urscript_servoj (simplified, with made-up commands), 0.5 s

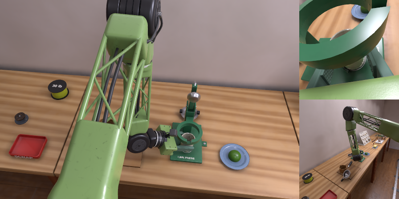R joints 17 67 130 -118 72 17, 624 -383 50, 9 -90 -43, -100 -8 -2, 53. Torso joints 816. Base. Camera 81 -168 953, 66 -6 -75, -10 -99 -1
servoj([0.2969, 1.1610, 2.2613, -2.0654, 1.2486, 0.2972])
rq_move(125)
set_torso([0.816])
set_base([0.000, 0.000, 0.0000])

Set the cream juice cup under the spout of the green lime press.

servoj([0.2980, 1.1652, 2.2581, -2.0673, 1.2412, 0.3000])
rq_move(93)
set_base([0.000, 0.000, 0.0001])
